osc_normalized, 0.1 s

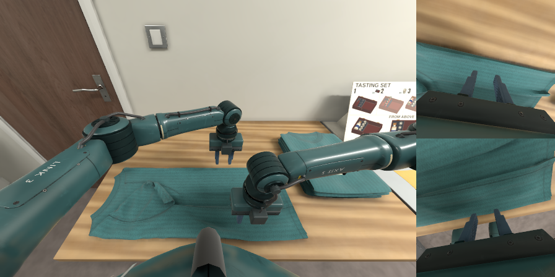R 289 -110 85, -1 0 -100, 0 -100 0, 37. L 500 -58 89, -1 1 -100, 0 -100 -1, 37. Base. Head 0 40. Camera 114 0 524, 77 0 -64, 0 -100 0

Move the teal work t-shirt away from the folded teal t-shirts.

[0.000, 0.008, 0.003, 0.000, 0.000, 0.000, 0.32, 0.004, -0.068, -0.006, 0.000, 0.000, 0.000, 0.32, 0.000, 0.000, 0.000, 0.000, 0.000]
